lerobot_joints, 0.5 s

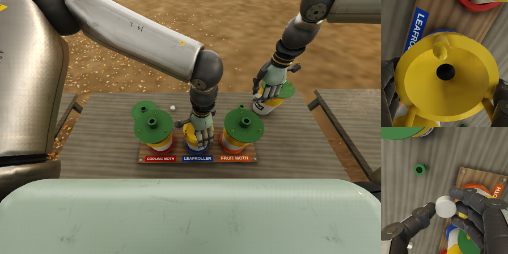R joints 132 45 -130 110 -73 24 -48, 504 -288 227, 0 1 -100, -96 -27 0, 24, tips 0 -20 145, 23 14 145, 0 22 147, -23 16 145. L joints 112 4 -106 117 -68 11 42, 377 -37 146, 3 0 -100, 94 34 3, 126, tips 0 79 144, 23 -64 147, 0 -68 147, -23 -64 147. Torso joints 697. Base. Head 0 60. Camera 122 -2 627, 50 0 -87, 0 -100 0
{"right_j1.pos": 132.1, "right_j2.pos": 45.5, "right_j3.pos": -129.5, "right_j4.pos": 109.7, "right_j5.pos": -73.3, "right_j6.pos": 24.0, "right_j7.pos": -48.1, "right_grip.pos": 19, "right_thumb_x.pos": 0.0, "right_thumb_y.pos": -19.9, "right_thumb_z.pos": 145.0, "right_index_x.pos": 23.0, "right_index_y.pos": 14.4, "right_index_z.pos": 145.3, "right_middle_x.pos": 0.0, "right_middle_y.pos": 21.9, "right_middle_z.pos": 146.8, "right_ring_x.pos": -23.0, "right_ring_y.pos": 15.5, "right_ring_z.pos": 145.0, "left_j1.pos": 112.0, "left_j2.pos": 4.0, "left_j3.pos": -106.1, "left_j4.pos": 116.9, "left_j5.pos": -68.2, "left_j6.pos": 11.4, "left_j7.pos": 42.2, "left_grip.pos": 100, "left_thumb_x.pos": 0.0, "left_thumb_y.pos": 78.7, "left_thumb_z.pos": 143.5, "left_index_x.pos": 23.0, "left_index_y.pos": -63.7, "left_index_z.pos": 146.8, "left_middle_x.pos": 0.0, "left_middle_y.pos": -67.5, "left_middle_z.pos": 147.1, "left_ring_x.pos": -23.0, "left_ring_y.pos": -63.6, "left_ring_z.pos": 147.2, "t1.pos": 697.2, "forward.pos": 0.0, "left.pos": 0.0, "turn_left.pos": 0.0, "pan.pos": -0.1, "tilt.pos": 60.1}

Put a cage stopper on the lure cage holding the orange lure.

{"right_j1.pos": 132.2, "right_j2.pos": 45.5, "right_j3.pos": -129.5, "right_j4.pos": 109.7, "right_j5.pos": -73.3, "right_j6.pos": 24.0, "right_j7.pos": -48.1, "right_grip.pos": 7, "right_thumb_x.pos": 0.0, "right_thumb_y.pos": -13.1, "right_thumb_z.pos": 143.1, "right_index_x.pos": 23.0, "right_index_y.pos": 14.1, "right_index_z.pos": 145.1, "right_middle_x.pos": 0.0, "right_middle_y.pos": 10.6, "right_middle_z.pos": 143.2, "right_ring_x.pos": -23.0, "right_ring_y.pos": 15.5, "right_ring_z.pos": 144.7, "left_j1.pos": 111.7, "left_j2.pos": 3.9, "left_j3.pos": -106.3, "left_j4.pos": 116.8, "left_j5.pos": -68.1, "left_j6.pos": 11.0, "left_j7.pos": 42.2, "left_grip.pos": 100, "left_thumb_x.pos": 0.0, "left_thumb_y.pos": 80.0, "left_thumb_z.pos": 143.1, "left_index_x.pos": 23.0, "left_index_y.pos": -64.8, "left_index_z.pos": 146.8, "left_middle_x.pos": 0.0, "left_middle_y.pos": -68.5, "left_middle_z.pos": 147.0, "left_ring_x.pos": -23.0, "left_ring_y.pos": -64.6, "left_ring_z.pos": 147.1, "t1.pos": 697.1, "forward.pos": 0.1, "left.pos": 0.0, "turn_left.pos": 0.0, "pan.pos": -0.1, "tilt.pos": 60.1}
